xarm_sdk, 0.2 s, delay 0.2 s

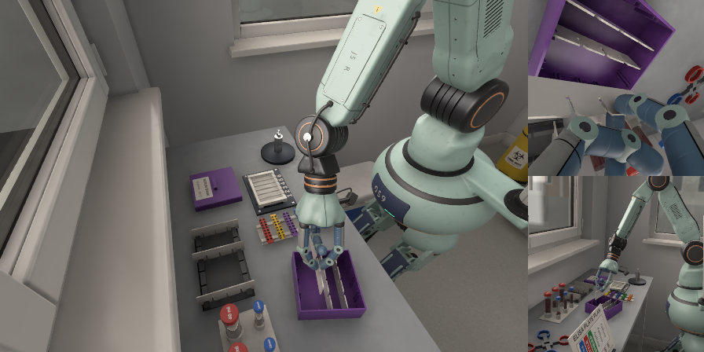R 381 158 109, 15 49 -86, 24 83 51, 14, tips 0 28 101, 7 3 147, -7 4 147. Base. Camera 565 369 595, -23 -68 -69, -95 32 -1
arm.set_servo_cartesian([380.7, 158.3, 108.8, 149.4, 0.3, 163.8])
arm.set_gripper_position(81)
arm.move_thumb(0.0, 28.3, 100.7)
arm.move_index(6.8, 3.5, 146.5)
arm.move_middle(-7.5, 3.5, 146.7)
base.move(0.0, 0.0, 0.0)

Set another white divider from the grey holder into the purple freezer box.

arm.set_servo_cartesian([390.9, 173.2, 93.9, 149.7, 0.8, 163.2])
arm.set_gripper_position(0)
arm.move_thumb(0.0, 28.2, 100.8)
arm.move_index(1.4, 2.8, 144.2)
arm.move_middle(-2.4, 2.7, 144.6)
